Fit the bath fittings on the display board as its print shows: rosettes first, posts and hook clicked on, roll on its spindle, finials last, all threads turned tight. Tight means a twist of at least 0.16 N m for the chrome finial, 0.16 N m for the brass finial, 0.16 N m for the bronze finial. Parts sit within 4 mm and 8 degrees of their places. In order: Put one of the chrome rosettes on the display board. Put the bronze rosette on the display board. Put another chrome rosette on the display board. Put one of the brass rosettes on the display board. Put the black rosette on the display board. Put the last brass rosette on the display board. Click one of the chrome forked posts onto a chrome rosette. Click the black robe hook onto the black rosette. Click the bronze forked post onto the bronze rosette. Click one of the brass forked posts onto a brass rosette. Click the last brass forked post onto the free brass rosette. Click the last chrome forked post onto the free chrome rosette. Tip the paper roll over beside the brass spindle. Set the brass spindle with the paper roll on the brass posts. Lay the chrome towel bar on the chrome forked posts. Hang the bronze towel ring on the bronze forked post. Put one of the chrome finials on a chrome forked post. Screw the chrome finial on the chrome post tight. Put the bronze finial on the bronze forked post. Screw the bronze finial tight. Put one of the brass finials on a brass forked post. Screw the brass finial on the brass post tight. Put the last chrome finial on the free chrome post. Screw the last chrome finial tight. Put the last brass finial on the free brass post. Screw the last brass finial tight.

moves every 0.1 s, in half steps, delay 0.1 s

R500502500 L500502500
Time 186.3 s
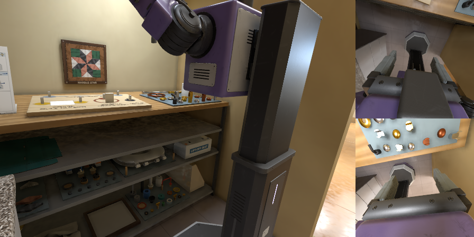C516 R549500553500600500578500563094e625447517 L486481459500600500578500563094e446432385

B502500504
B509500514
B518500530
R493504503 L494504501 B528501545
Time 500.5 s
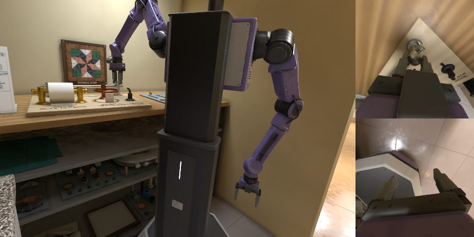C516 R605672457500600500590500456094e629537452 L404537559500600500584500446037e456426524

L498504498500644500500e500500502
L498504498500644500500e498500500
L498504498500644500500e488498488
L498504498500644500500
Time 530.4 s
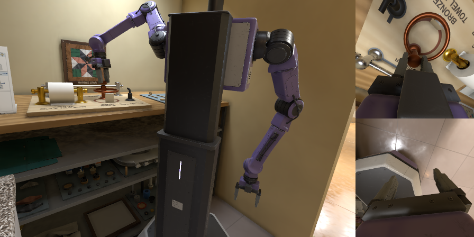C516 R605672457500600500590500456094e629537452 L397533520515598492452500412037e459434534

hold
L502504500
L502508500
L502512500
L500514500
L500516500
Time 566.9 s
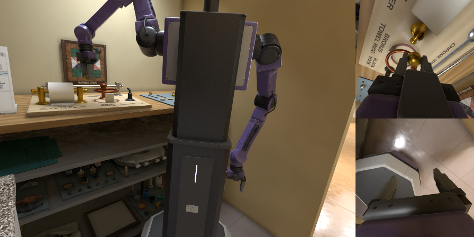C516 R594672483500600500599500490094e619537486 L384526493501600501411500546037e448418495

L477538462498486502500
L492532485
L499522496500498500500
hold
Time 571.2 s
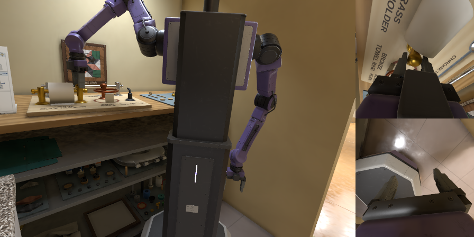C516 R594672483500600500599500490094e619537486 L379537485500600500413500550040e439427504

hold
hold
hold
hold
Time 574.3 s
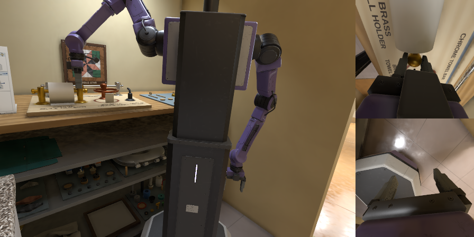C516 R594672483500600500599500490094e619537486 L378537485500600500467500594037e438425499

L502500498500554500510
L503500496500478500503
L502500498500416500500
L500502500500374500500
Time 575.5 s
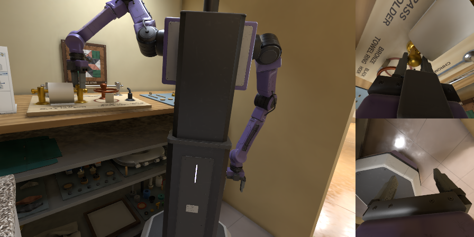C516 R594672483500600500599500490094e619537486 L379537485500600499414500551037e439428505

L500502500500646500500
L500502498500652500500
L502502498500644498500
L502502498500606498500
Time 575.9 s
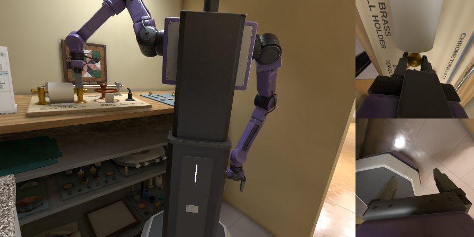C516 R594672483500600500599500490094e619537486 L378537485499600499467500595037e438425500

L502502498500554498510
L503502496500478500503
L503502496500416500500e511516536
L500500500500372500500
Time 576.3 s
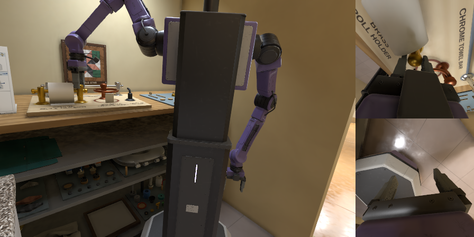C516 R594672483500600500599500490094e619537486 L379537485500600500492500600040e437423495

L498500498500354500500
L498502498500346500500
L498502498500354500500
L500502500500394500500
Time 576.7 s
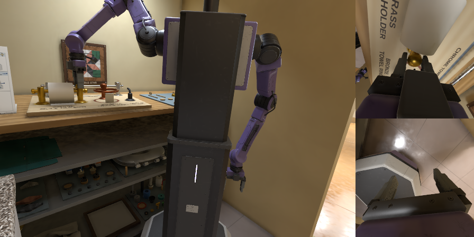C516 R594672483500600500599500490094e619537486 L379537485500600500424500566040e439427503

L500502502500446500460
L500502502500522500500e502498500
L500502500500584500500
L500502500500628500500
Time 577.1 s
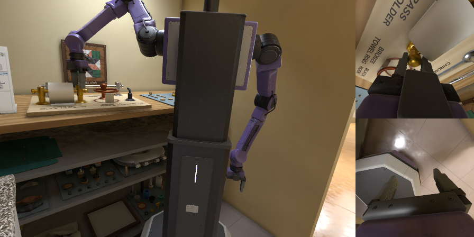C516 R594672483500600500599500490094e619537486 L379537485500600500414500551037e439428505

L502502500500646500500
L502502500500652500500
L502502498500646500500e491476454
L504502499500606498500
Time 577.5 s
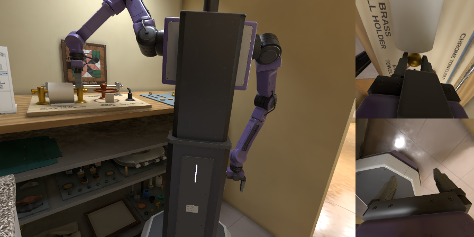C516 R594672483500600500599500490094e619537486 L378537485499600499477500597037e438424498

L504502499500554498510
L505502497500478498503
L505502497500416500500
L500500498500374500500
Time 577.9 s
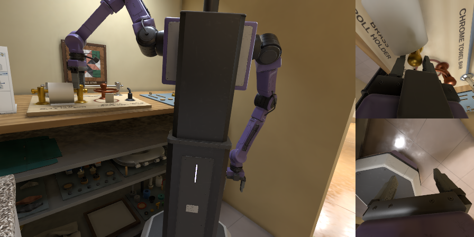C516 R594672483500600500599500490094e619537486 L379537484500600500484500599047e438424498

L500502500500356500500
L500502500500350500500
L500502500500354500500
L500502500500392500500e509520534
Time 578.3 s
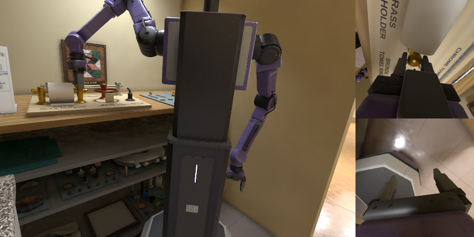C516 R594672483500600500599500490094e619537486 L379537485500600500425500566040e439427503

L500502500500446500460
L498502500500522500500
L500502500500586500500
L500502500500628500500
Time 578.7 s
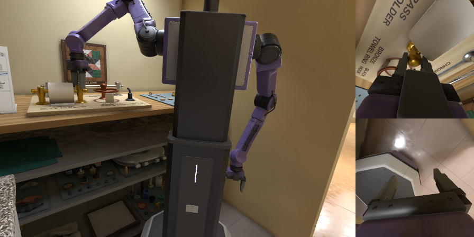C516 R594672483500600500599500490094e618537486 L379537485500600500414500551037e439428505

L500502500500646500500e492476458
L502502498500650500500
L502502498500644500500
L502502498500606500500
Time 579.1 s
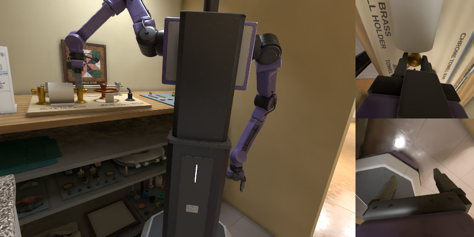C516 R594672483500600500599500490094e619537486 L378537485499600500477500597037e438424498

L502502498500562500500
hold
hold
hold
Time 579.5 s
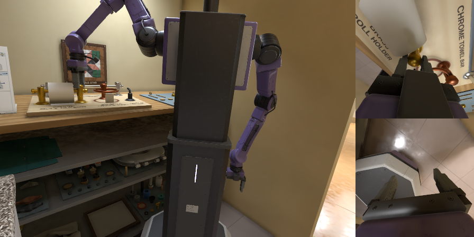C516 R594672483500600500599500490094e619537486 L378537485499600500504500600037e437423495

hold
hold
L502502498500492498510
L502502498500452498503
L500502498500406500500
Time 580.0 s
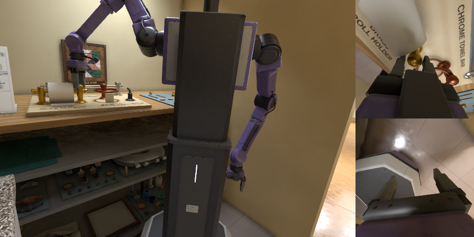C516 R594672483500600500599500490094e619537486 L379537485500600500498500600042e437423496

L500502500500370500500e513524550
L498502500500354500500
L500502500500348500500
L500502500500356500500
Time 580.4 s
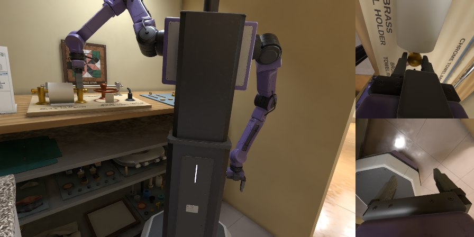C516 R594672483500600500599500490094e619537486 L379537485500600500432500573040e439427503

L500502500500394502500
L500502500500446500460
L500502500500522500500e502498498
L500500500500584500500
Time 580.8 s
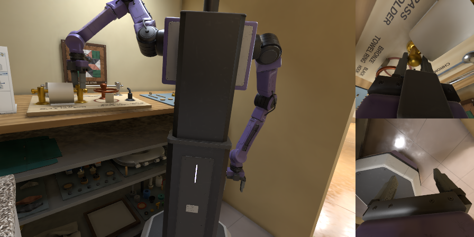C516 R594672483500600500599500490094e619537486 L379537485500600499407500537037e440429507

L500500500500628500500
L500500500500646500500
L500500500500652500500e489472454
L500500500500644500500
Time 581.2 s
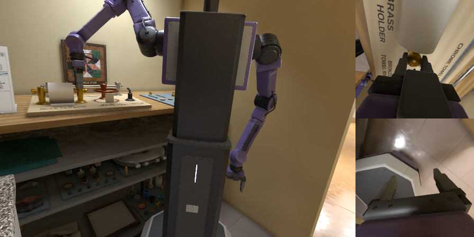C516 R594672483500600500599500490094e619537486 L379537485500600499458500591037e438426501

L500500498500606500500
L500500498500554498510
L502500498500478498503
L502500498500416500500
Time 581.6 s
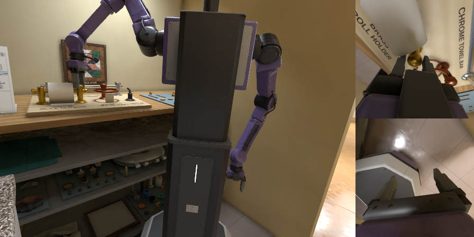C516 R594672483500600500599500490094e619537486 L379537485500600500497500600045e437423497

L500502500500374500500
L500502500500354500500e515528551
L500502500500348500500
L500502500500354500500
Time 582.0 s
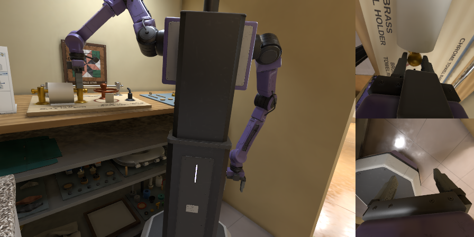C516 R594672483500600500599500490094e618537486 L379537485500600500440500580040e438426501

L500502500500394500500
L500502500500446500460
L500502500500522500500
L500502500500584500500e497486481
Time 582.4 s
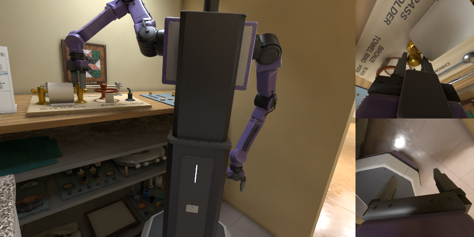C516 R594672483500600500599500490094e619537486 L379537485500600500408500540037e440429507

L500502500500628500500
L500502500500646500500
L500502500500652500500
L500502500502644500500e489476454
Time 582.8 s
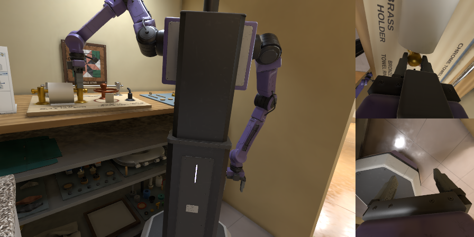C516 R594672483500600500599500490094e619537486 L379537485500600499448501586037e439427503

L500502498502606500500
L502502498500554500510
L502502498500478500503
L500502500500416500500
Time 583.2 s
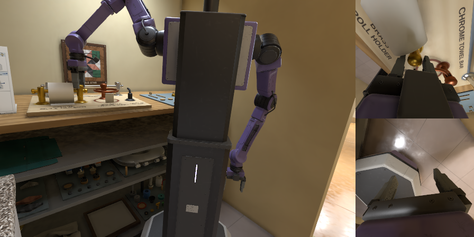C516 R594672483500600500599500490094e619537486 L379537485500600499497501600040e438424498

L500502500500374500500
L498502500500354500500
L500502500502348500500
L500502500502354500500e512526540
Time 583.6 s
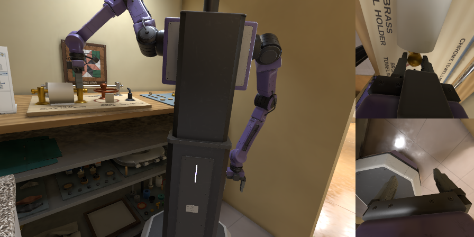C516 R594672483500600500599500490094e619537486 L379537485500600499440501580040e439426502

L500502500500394500500
L500502500500446500460
L500502502500522500500
L500502500500584500500
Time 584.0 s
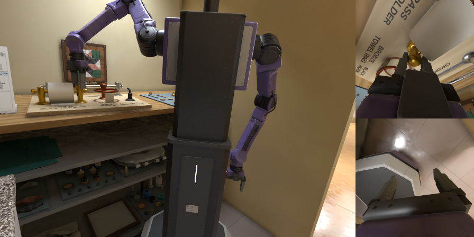C516 R594672483500600500599500490094e619537486 L379537485500600500408500539037e440430507

L500502500500628500500
L500502500500646500500
L500502500500652500500e490472456
L500502500500644500500
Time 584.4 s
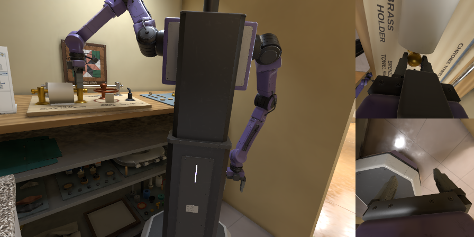C516 R594672483500600500599500490094e619537486 L379537485500600499448501586037e439427503

L502502498500606500500
L502502498500554500510
L502502498500478500504
L500500500500416500500
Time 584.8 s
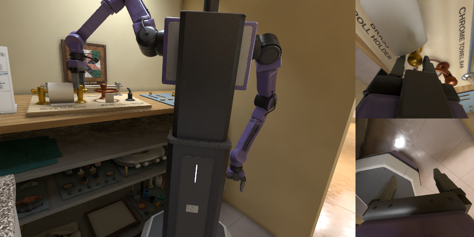C516 R594672483500600500599500490094e619537486 L379537485500600499500501600047e437424497

L500500500500372500500
L498502500500354500500e513528548
L500502500502348500500
L500502500502356500500
